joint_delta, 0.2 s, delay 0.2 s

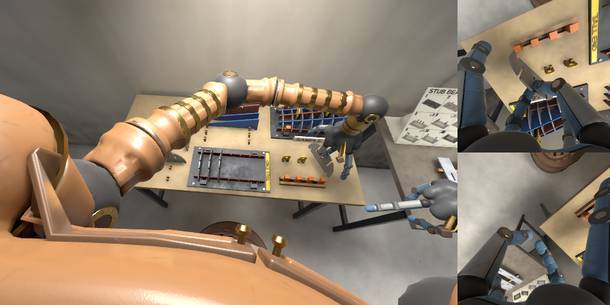R joints 106 84 -101 135 78 -86 16, 379 -516 246, 0 0 -100, 97 23 0, 14, tips 0 -17 179, 144 0 159, 0 17 179, -143 0 160. L joints -8 71 -86 78 69 -89 33, 576 -274 169, 2 -1 -100, -62 79 -2, 0, tips 0 9 177, 116 0 177, 0 -8 178, -116 0 176. Torso joints 482. Base. Head 17 62. Camera 99 13 867, 45 14 -88, 29 -96 0

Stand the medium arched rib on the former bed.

R501500499499499500499501t500499500i503500497m500501501r496500496 L660482450705493469475500t500474480i501500499m500538467r500500500 B500500500 E500500
